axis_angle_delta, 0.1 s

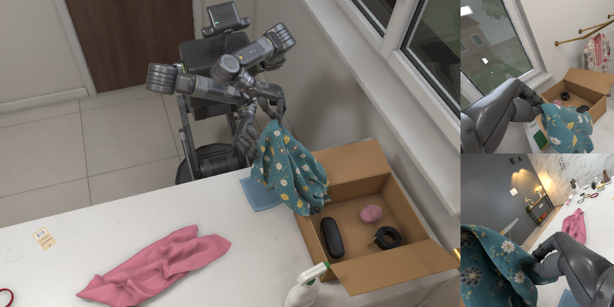R 543 -9 296, 87 36 -34, 38 -93 -1, 0, tips 15 37 125, 24 51 126, 7 51 127, -10 42 56, -22 42 51. L 535 49 439, 40 24 -88, -29 -88 -37, 0, tips 15 -43 124, 26 -51 126, 6 -43 123, -10 -43 56, -22 -42 51. Camera 1321 -344 1401, -58 18 -80, 29 96 0

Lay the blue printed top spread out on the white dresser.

right position: -0.3 -1.8 1.3; rotation: -0.75 0.13 0.65 4.6; thumb: 0.8 4.7 -2.8; index: -0.7 -2.2 -1.2; middle: -0.4 -2.4 -1.7; ring: 0.0 0.1 -0.1; little: 0.1 -0.1 0.0
left position: 0.2 -0.2 0.5; rotation: -0.33 0.12 -0.93 4.3; thumb: 0.6 -4.2 -2.7; index: -0.9 2.3 -1.2; middle: -0.2 1.7 -1.2; ring: 0.0 0.0 0.0; little: 0.0 0.0 0.0
